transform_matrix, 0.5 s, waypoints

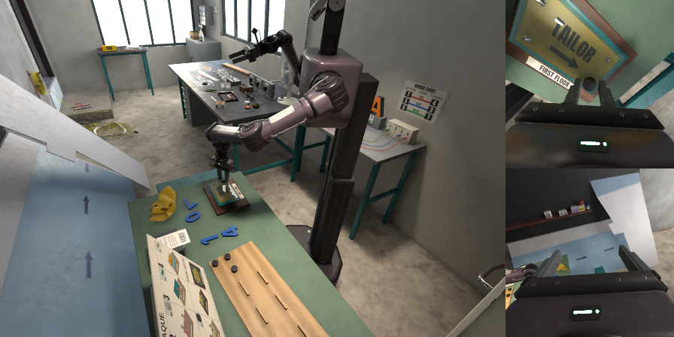R 451 -313 588, 93 23 -29, 23 -97 -2, 110. L 488 22 71, 0 0 -100, 86 -51 0, 33. Base. Camera 334 1091 878, 0 -82 -57, -100 -2 2
right matrix: 0.291 0.231 0.928 0.451 0.048 -0.973 0.227 -0.313 0.955 -0.022 -0.294 0.588; gripper: 0.110
left matrix: 0.505 0.863 0.000 0.488 0.863 -0.505 -0.001 0.022 -0.001 0.000 -1.000 0.071; gripper: 0.033
base: 0.000 0.000 0.000

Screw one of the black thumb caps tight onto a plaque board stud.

right matrix: 0.292 0.231 0.928 0.451 0.049 -0.973 0.227 -0.313 0.955 -0.021 -0.295 0.588
left matrix: -0.530 0.848 -0.002 0.487 0.848 0.530 -0.001 0.021 0.000 -0.002 -1.000 0.071
